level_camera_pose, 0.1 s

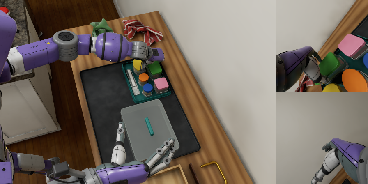R 36 519 209, 37 13 92, 93 -7 -37, 96, tips 15 -12 123, 21 106 124, 4 106 125, -13 107 122. L 112 963 773, -11 93 35, -95 0 -31, 35, tips 14 -13 125, 15 -81 125, 7 -45 63, -11 -44 55. Base. Camera 1897, 3 85 53, 100 -4 0
R509630302537513592593493463096t500500500i500500500m500500500r500500500 L528741443489593535405500469035t500500500i500500500m500500500r500500500 B500500500

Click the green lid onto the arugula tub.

L528741443489593535405500469019t501483498i501517498
